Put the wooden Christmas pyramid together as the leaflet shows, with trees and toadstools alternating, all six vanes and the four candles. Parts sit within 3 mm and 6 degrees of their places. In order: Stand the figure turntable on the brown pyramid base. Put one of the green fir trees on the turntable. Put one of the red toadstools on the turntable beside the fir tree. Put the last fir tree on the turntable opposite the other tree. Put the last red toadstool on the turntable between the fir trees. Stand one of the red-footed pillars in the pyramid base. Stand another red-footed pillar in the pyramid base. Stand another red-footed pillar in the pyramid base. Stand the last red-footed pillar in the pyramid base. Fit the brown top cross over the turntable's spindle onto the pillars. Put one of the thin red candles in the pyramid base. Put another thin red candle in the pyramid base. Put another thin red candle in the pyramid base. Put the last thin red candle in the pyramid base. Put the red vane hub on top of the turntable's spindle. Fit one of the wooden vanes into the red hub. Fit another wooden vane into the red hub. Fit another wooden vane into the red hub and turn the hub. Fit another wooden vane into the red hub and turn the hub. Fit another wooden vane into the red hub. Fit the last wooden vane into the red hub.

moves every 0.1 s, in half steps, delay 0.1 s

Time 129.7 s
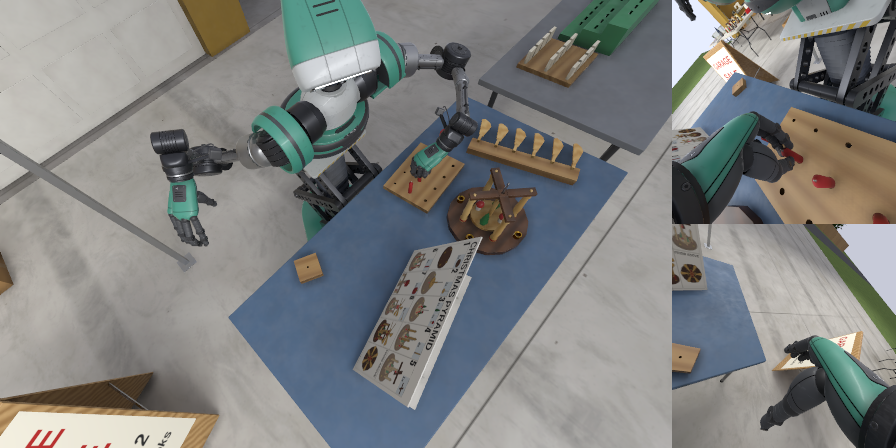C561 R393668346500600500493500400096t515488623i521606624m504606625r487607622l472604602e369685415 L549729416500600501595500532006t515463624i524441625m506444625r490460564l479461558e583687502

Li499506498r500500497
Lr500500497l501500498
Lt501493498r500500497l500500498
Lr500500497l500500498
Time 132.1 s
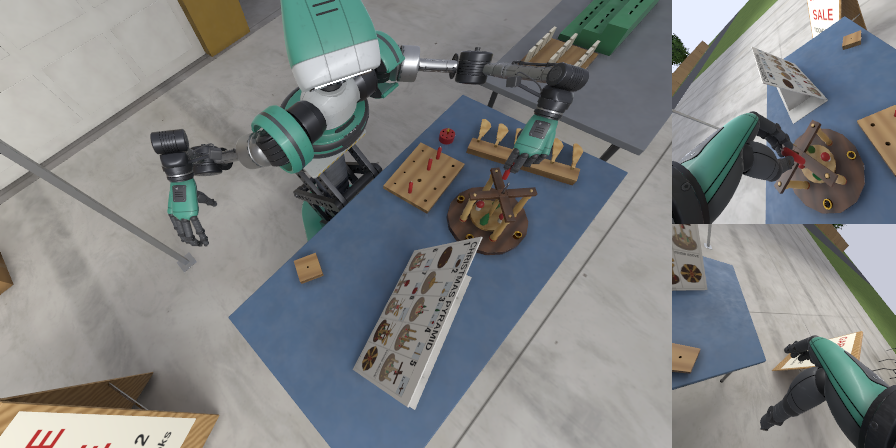C561 R393667346500600500493500400096t515488623i521606624m504606625r487607622l472604602e369685415 L602679376498600501546500589005t515463624i524441625m506445625r490457556l478458551e588667465

L564534417499466497500e482486434
L551562427499468497500
L537586440499468497500
L523600451499470497500
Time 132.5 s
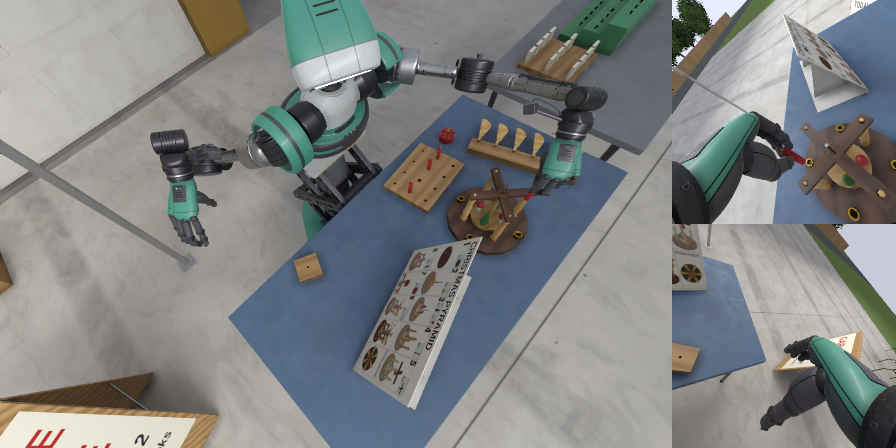C561 R393668346500600500493500400096t515488623i521606624m504606625r487607622l472604602e369685415 L612687363498600501528499596005t515463624i524441625m506445625r490457556l478458551e586665455

L516610461499470497500
L511614467499472497500
L507604475498476499500
L504586482498482499500
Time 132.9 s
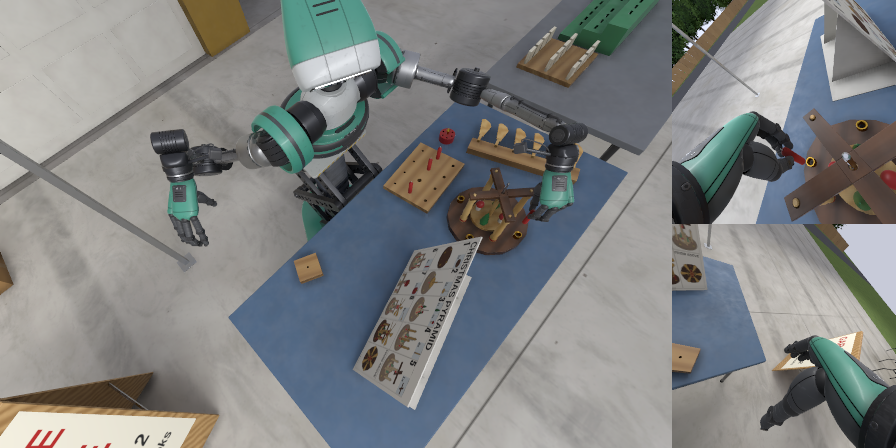C561 R393668346500600500493500400096t515488623i521606624m504606625r487607622l472604602e369685415 L615708356499600501508499600005t515463624i524441625m506445625r490457556l478458551e584673452

L502560490499488497500
L500534496
L499514497
hold
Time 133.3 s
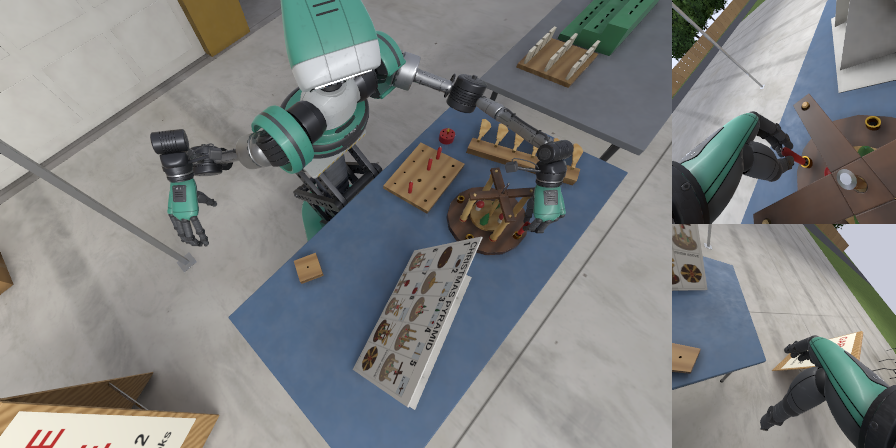C561 R393667346500600500493500400096t515488623i521606624m504606625r487607622l472604602e369685415 L616719354499600501501499600005t515463624i524441625m506445625r490457556l478458551e583679452

hold
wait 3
L501502503497500503500
L506506505493500510500t502491497i499508497
L507508508492498512500
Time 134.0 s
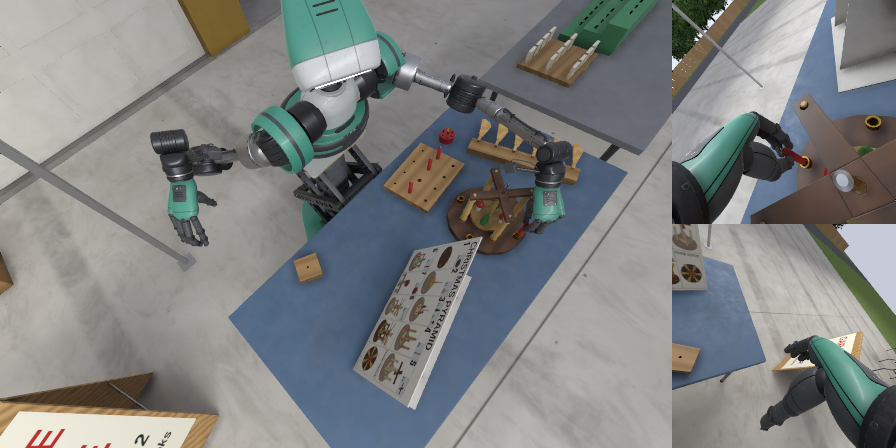C561 R393668346500600500493500400096t515488623i521606624m504606625r487607622l472604602e369685415 L616719353499600500501500600005t515463624i524441625m506445625r490457556l478458551e583680452

L505506504
L500508500497500503500
L498510499
L498512499500500500500e502498501
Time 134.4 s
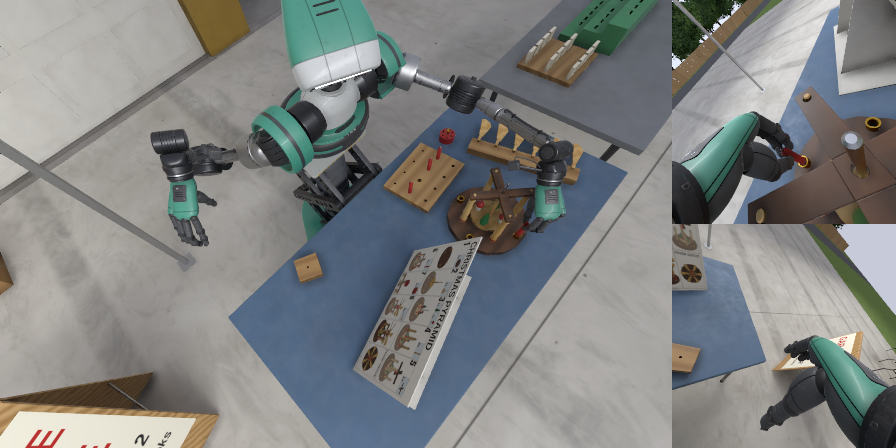C561 R393667346500600500493500400096t515488623i521606624m504606625r487607622l472604602e369685415 L616721354493600496501504600005t515463624i524441625m506445625r490457556l478458551e583681453

L500510500
L500510500
L499514502
L500512500
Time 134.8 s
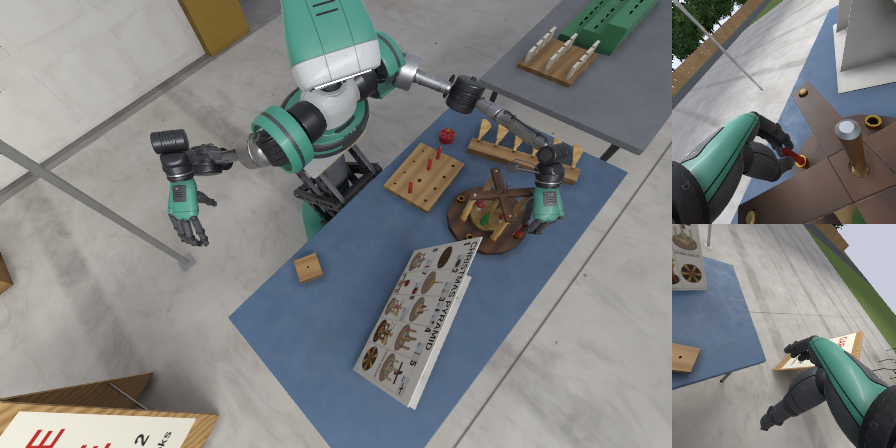C561 R393667346500600500493500400096t515488623i521606624m504606625r487607622l472604602e369685415 L616723354493600496501504600005t515463624i524441625m506445625r490457556l478458551e583682453

hold
L500502500
hold
hold
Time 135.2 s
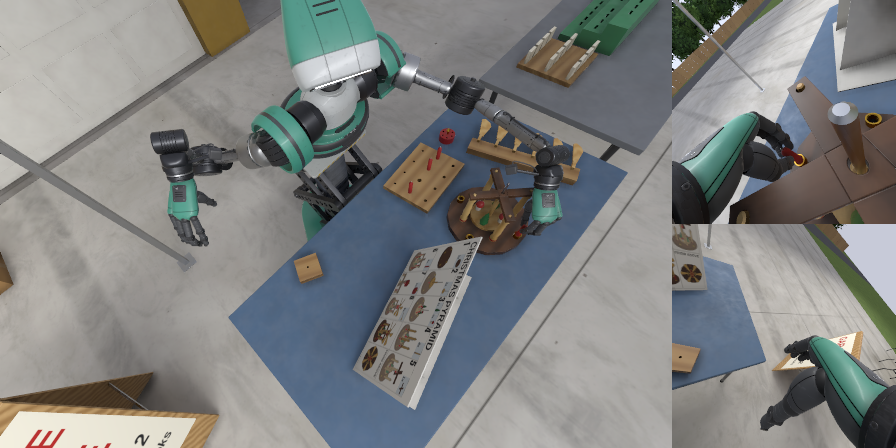C561 R393668346500600500493500400096t515488623i521606624m504606625r487607622l472604602e369685415 L616725354493600496501504600005t515463624i524441625m506445625r490457556l478458551e582682453

L500502500500502500500t501494498i499505498m500502499
Lt500499500i500501500m500501500
L500502500500502500500t500501500i500499500m500499500
Lt500501500i500498500m500498500
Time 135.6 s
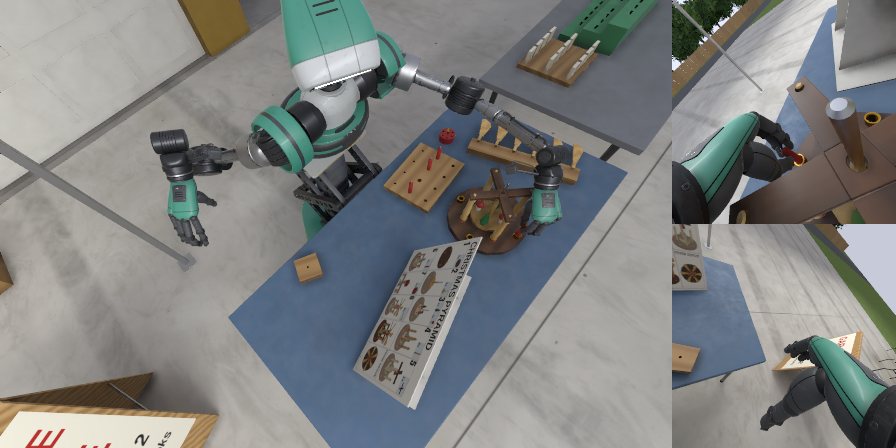C561 R393668346500600500493500400096t515488623i521606624m504606625r487607622l472604602e369685415 L616725354494600496501504600006t515464624i524441625m506445625r490457556l478458551e582682453

Lt500502500i500498500m500497500
Lt500503500i500498500m500497500
Lt500506500i500494500m500492500r500502502l501501502
Lt500506500i500496500r500501504l500501503
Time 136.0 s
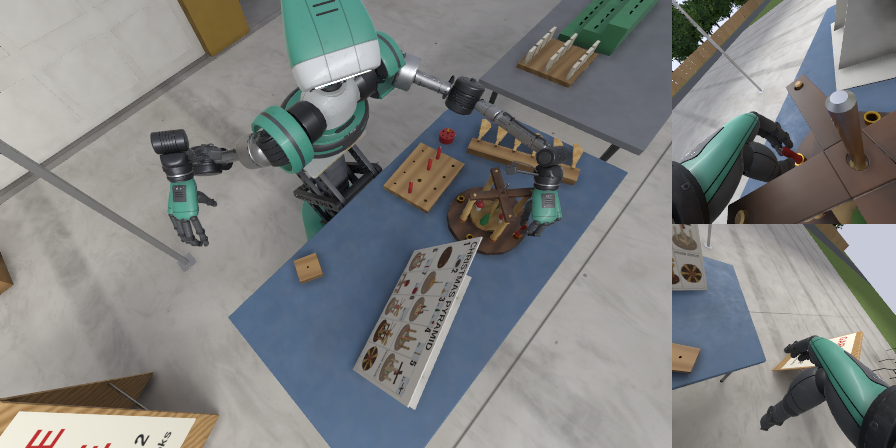C561 R393668346500600500493500400096t515488623i521606624m504606625r487607622l472604602e369685415 L616725354493600496502504600012t515467624i524438625m506441625r490457556l478458551e582682453

Lr500503504l501502506
L500498500i499500500r500501506l500501503
Lm501499501r500501503
L500496500r500500502l500500502
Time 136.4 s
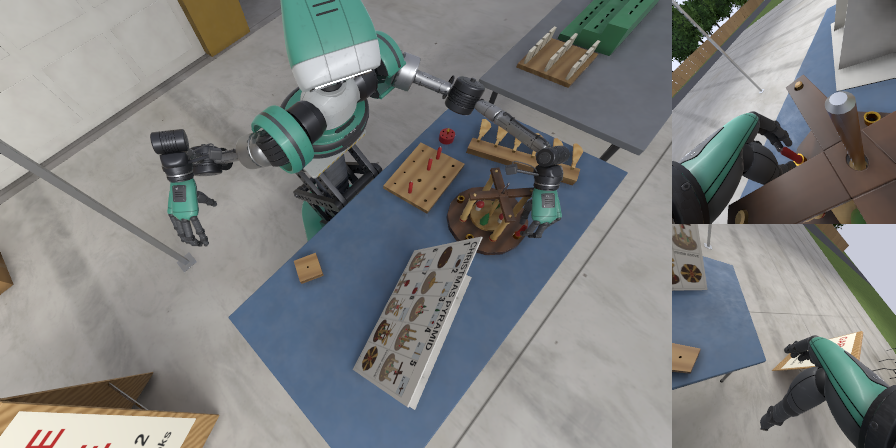C561 R393668346500600500493500400096t515488623i521606624m504606625r487607622l472604602e369685415 L616725354493600496502504600022t515472624i524435625m506435625r490460562l478460556e582682453

Lr500500502
hold
Lr500500502l500500502
Lr500500502
hold
L500488500t500503500i500497500m500497500l501501501
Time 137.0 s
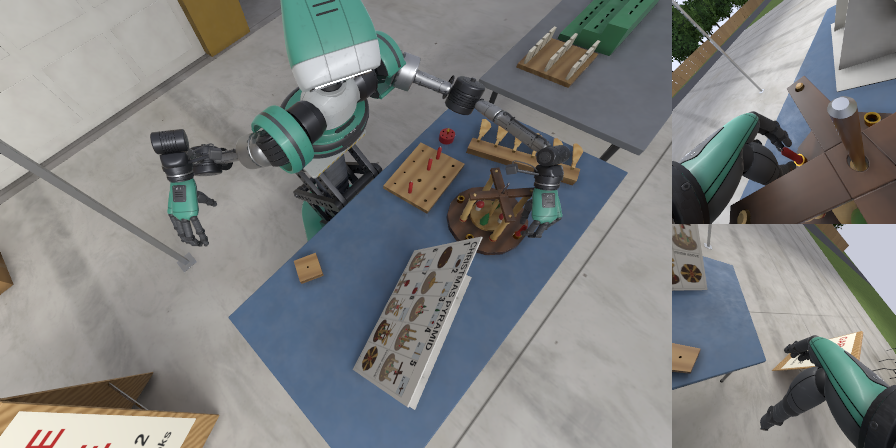C561 R393668346500600500493500400096t515488623i521606624m504606625r487607622l472604602e369685415 L616725354493600496502504600022t515472624i523435625m507434626r490460565l478460559e582682453

L500468500
L497444501500504500500
L493428501500510500500
L481414498500516500500
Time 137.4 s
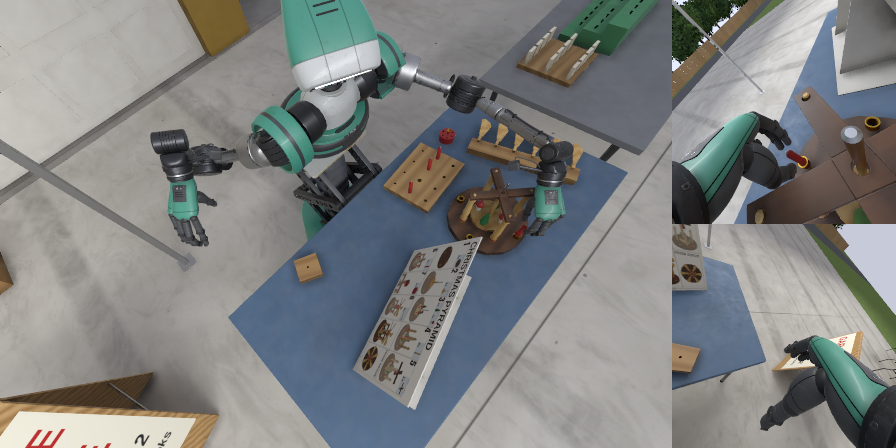C561 R393667346500600500493500400096t515488623i521606624m504606625r487607622l472604602e369685415 L616719354493600496503504600028t514475624i523432625m507432626r490460566l479461560e583680453

L464404497503522499500
L446400497503528499500
L433406502501532498500
L421424514501534498500e506476507
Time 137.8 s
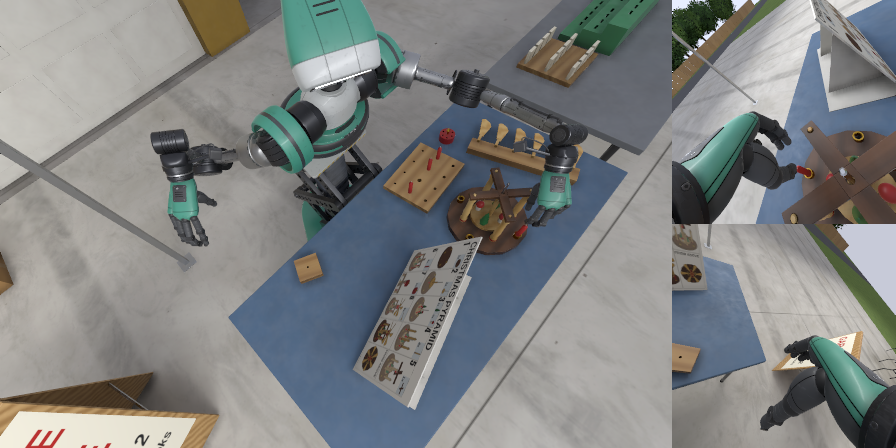C561 R393668346500600500493500400096t515488623i521606624m504606625r487607622l472604602e369685415 L608698354494600498520503598028t514475624i523432625m507431626r490460566l479461560e583672450

L411446530501536498500e512490526
L408474548503536499500
L406502560503538499500
L409522568502538501500
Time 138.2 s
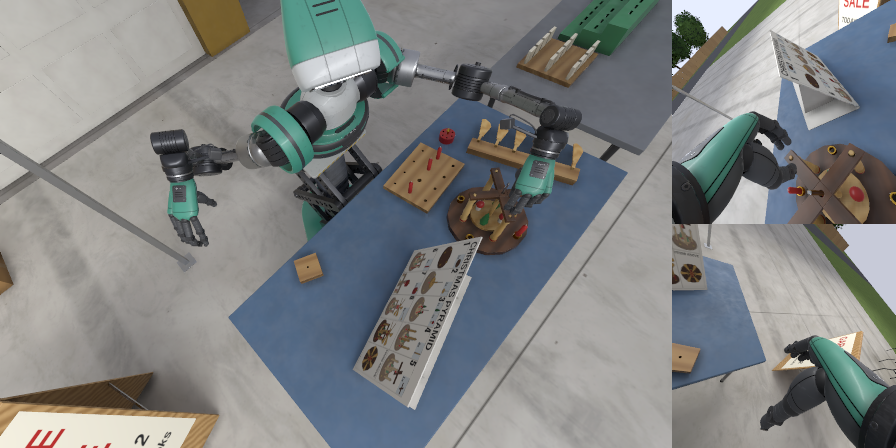C561 R393668346500600500493500400096t515488623i521606624m504606625r487607622l472604602e369685415 L593689359495600499540503592028t514475624i523432625m507431626r490460566l479461560e585671454

L413532570502538501500
L415536571502538501500
L416538572500540500500e504528553
L416542573500540500500
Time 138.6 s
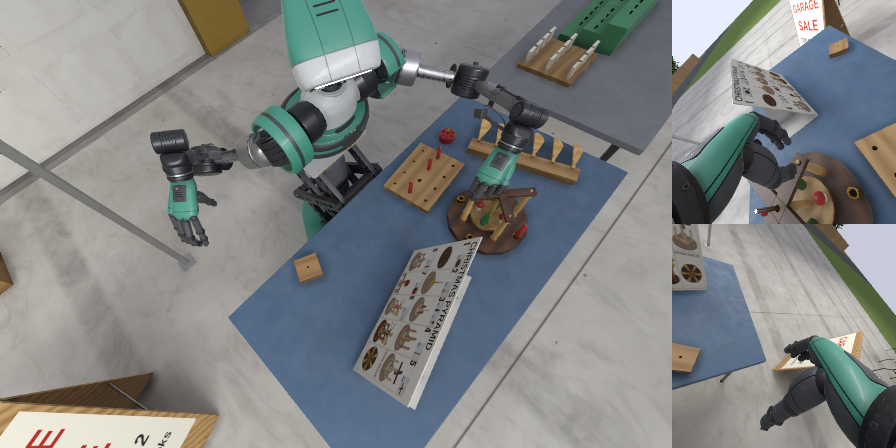C561 R393667346500600500493500400096t515488623i521606624m504606625r487607622l472604602e369685415 L575694372497600501562501578028t514475624i523432625m507431626r490460566l479461560e587678465

L418544572501538498500
L418544572502536501500
L421546571502534501500
L421548571502534501500
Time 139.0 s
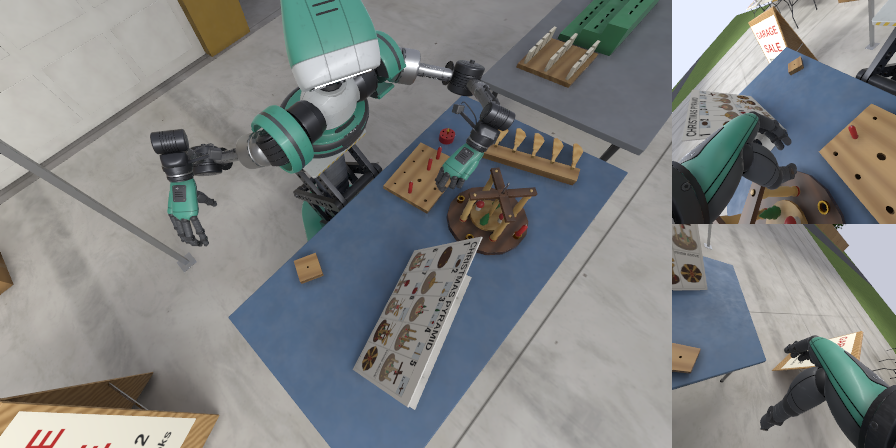C561 R393668346500600500493500400096t515488623i521606624m504606625r487607622l472604602e369685415 L559702386499600501581500559028t514475624i523432625m507431626r490460566l479461560e587683475

L422552570500532500500
L430554562500528500500e493516539
L443556551500522500500
L463544533502516501500
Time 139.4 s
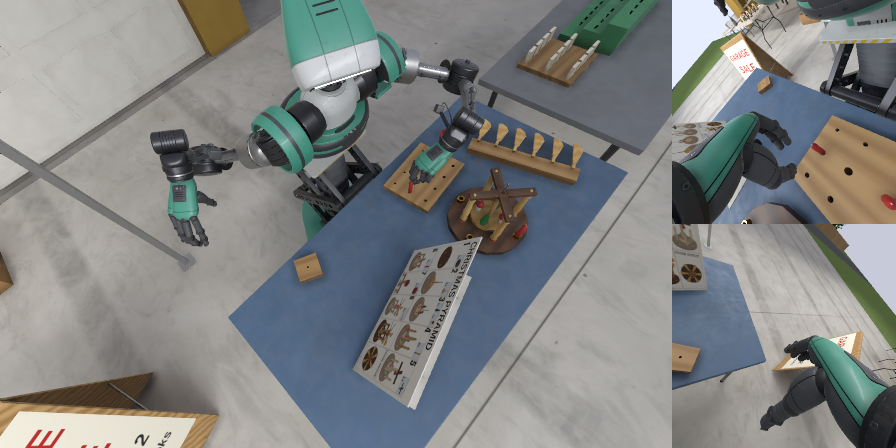C561 R393667346500600500493500400096t515488623i521606624m504606625r487607622l472604602e369685415 L542713401500600501592500538028t514475624i523432625m507431626r490460566l479461560e586688485

L480528519502510501500
L492510507
hold
hold
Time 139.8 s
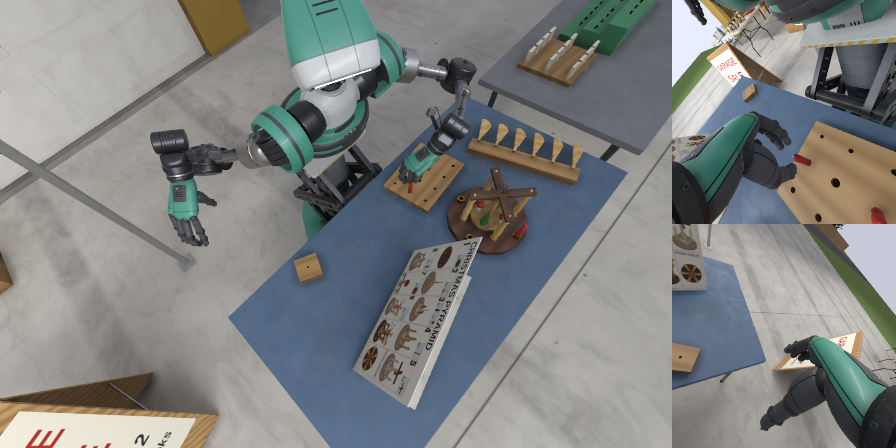C561 R393668346500600500493500400096t515488623i521606624m504606625r487607622l472604602e369685415 L539718405500600501595500533028t514475624i523432625m507431626r490460566l479461560e585690486

L500500500
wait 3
L500514500t501497500i500502500m500504500
L498526499t501494500i500505500m500506500
L500536500m500506500
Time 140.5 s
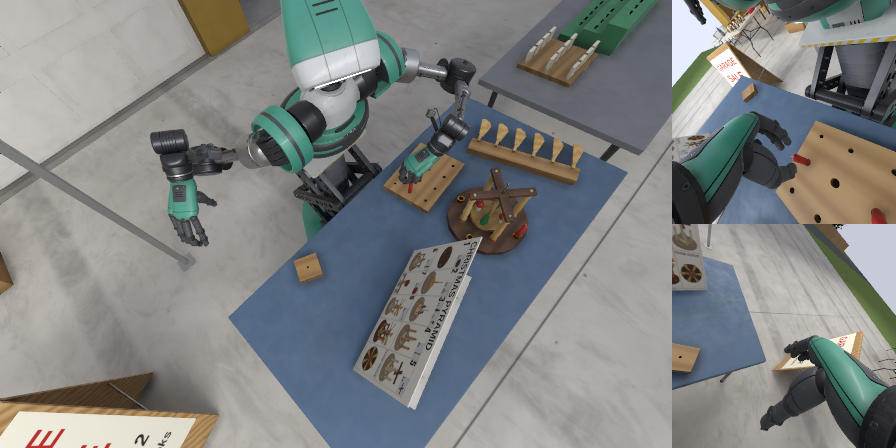C561 R393668346500600500493500400096t515488623i521606624m504606625r487607622l472604602e369685415 L539721405500600502595500533023t515472624i523434625m507435626r490460566l479461560e585691487

L501536498497500501500t500496500i500505500m500506500
L501536498t500496500i500505500m500506500
L500532500t500496500i500505500m500506500
L500520500t500496500i500505500m500506499
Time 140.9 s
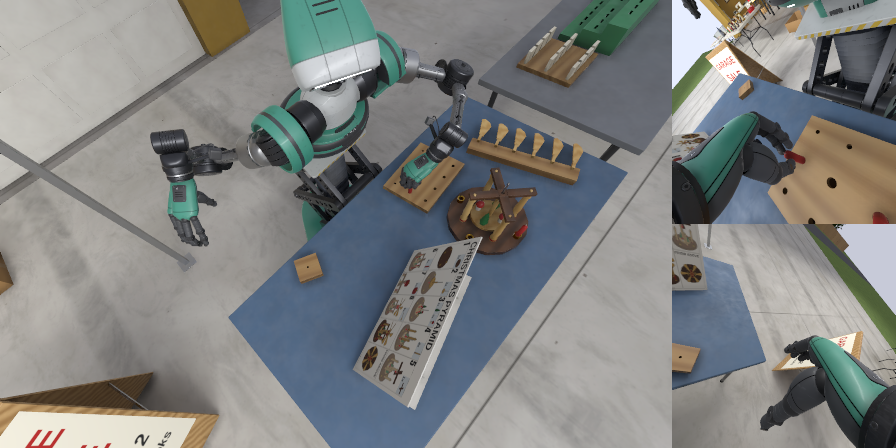C561 R393668346500600500493500400096t515488623i521606624m504606625r487607622l472604602e369685415 L539727404499600501595500533012t515467624i523439625m507442626r490460566l479461560e584693488

Lt500496500i500505500m500506499
Lt500498499i500501499m500501499
Lt500494498i499502499m499501499r500500499l500500499
Lt501489496i499504498m499503498r500500497l500500497
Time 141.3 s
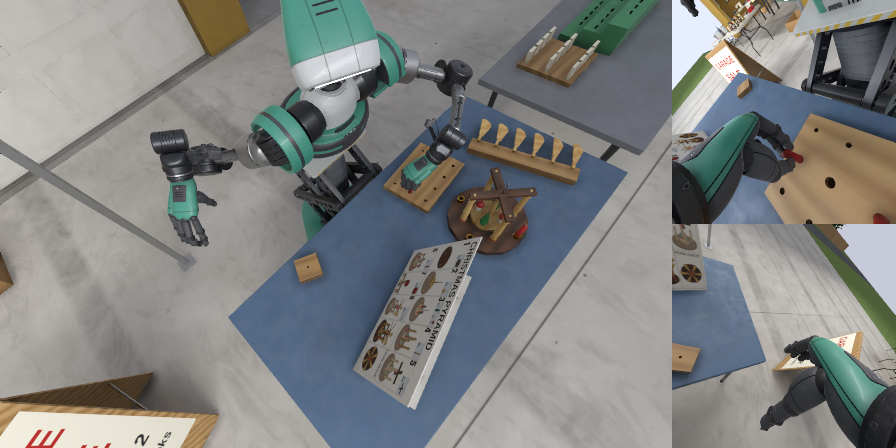C561 R393668346500600500493500400096t515488623i521606624m504606625r487607622l472604602e369685415 L539729404499600501595500533007t515466624i524442625m507445625r490460566l479461559e583693488

Lt501489496i499506498m499505498l501500497
Lt501490497r500500497
Li499507498r500500497l501499497
Lt501494499i499506498m501500500
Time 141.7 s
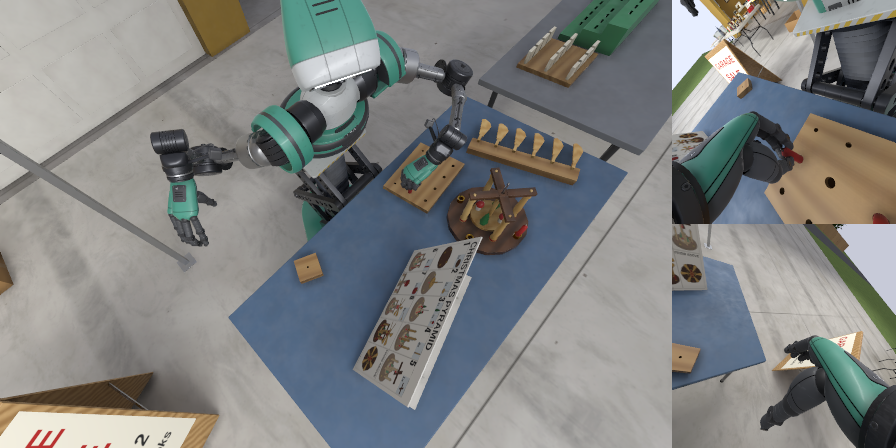C561 R393668346500600500493500400096t515488623i521606624m504606625r487607622l472604602e369685415 L539729404499600500595500533004t515464624i524441625m506448624r490460562l479461556e583693488

Lr500500497l500500498
Lr500500497l500500498
L499492502
L499478502
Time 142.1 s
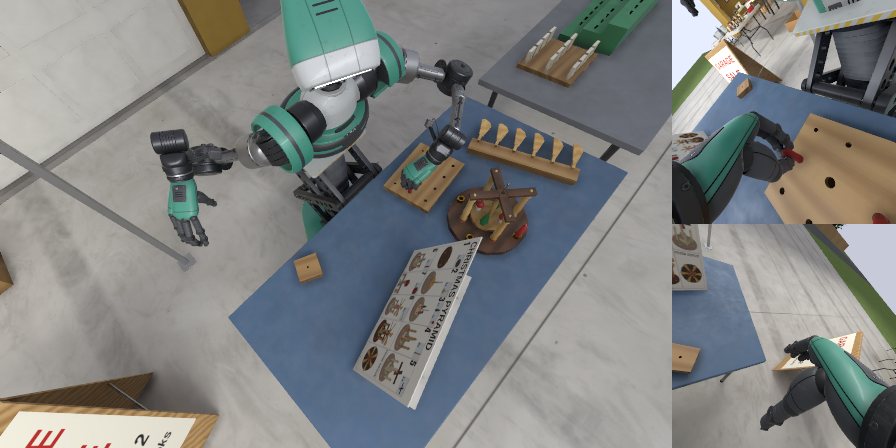C561 R393668346500600500493500400096t515488623i521606624m504606625r487607622l472604602e369685415 L539729405499600501595500533005t515464624i524442625m507447625r490460559l479460553e583693488

L505466503r500499499l500499499
L516462503500496500500
L541462506500490500500
L574464512500484500500t501493498i498506498r499499499l500499499
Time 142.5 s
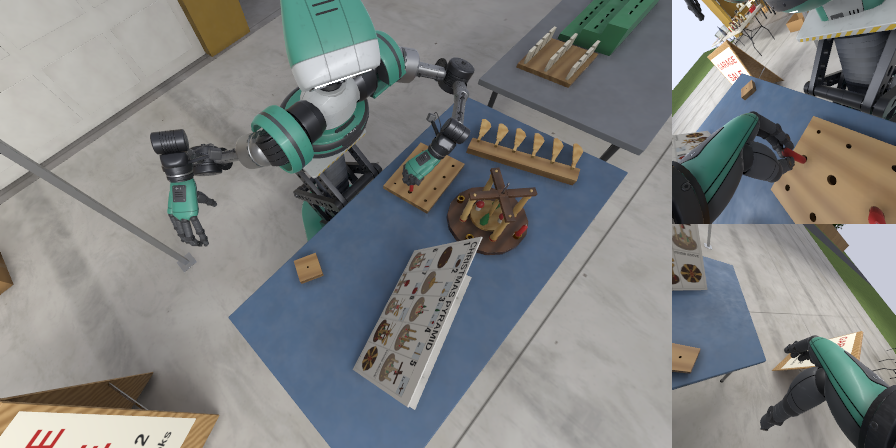C561 R393668346500600500493500400096t515488623i521606624m504606625r487607622l472604602e369685415 L541723405500600500594500534005t515464624i524442625m507447625r490459558l479459552e584692488

L601466516500480500500
L611468518500476500500
L611470518500474500500t501492497i499507497r500499499
L611470518500474500500t501491497m500501500e500466538
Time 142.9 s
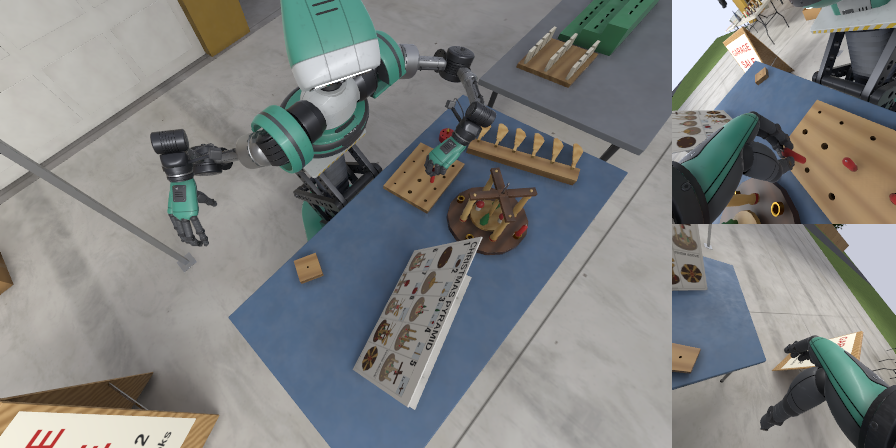C561 R393667346500600500493500400096t515488623i521606624m504606625r487607622l472604602e369685415 L563715409499600500587501550005t515464624i524441625m507447625r490458557l478458551e585684499

L609470517500472500500i498508497r500498499
L609466517500472500500
L608464514501472498500t501490497i498509497m500502499
L609458513501472498500
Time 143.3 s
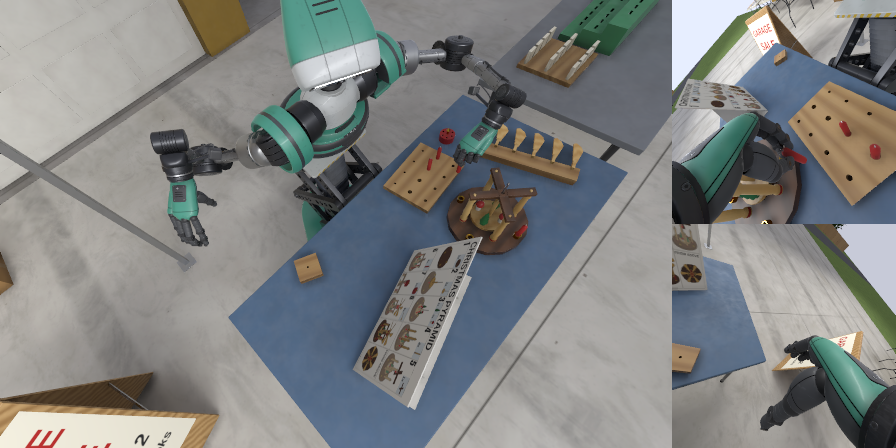C561 R393668346500600500493500400096t515488623i521606624m504606625r487607622l472604602e369685415 L582709412499600499577501563004t515464624i524441625m507447625r490457556l478458551e585680503

L607458503501470498500
L604464489500472500500
L595482462500474500500
L577508432501476498500
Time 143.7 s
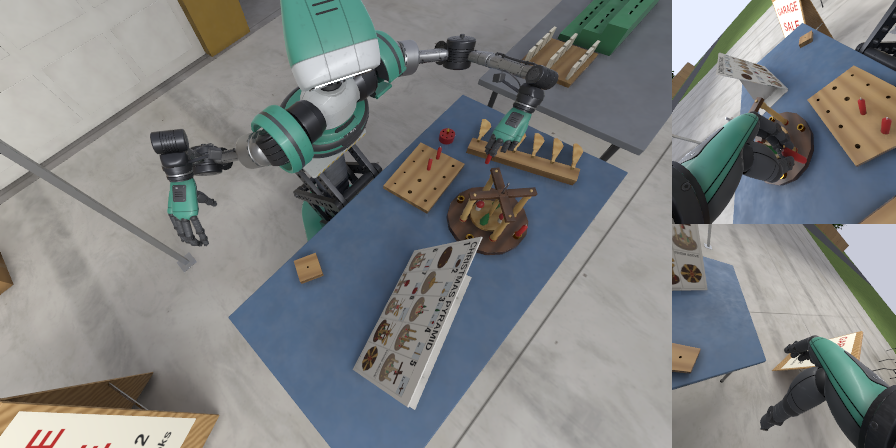C561 R393667346500600500493500400096t515488623i521606624m504606625r487607622l472604602e369685415 L603702412499600499563501577004t515464624i524442625m507447625r490457556l478458551e586678500

L558534412501478498500e512508417
L540554408501482498500
L528564425501488498500
L514564449
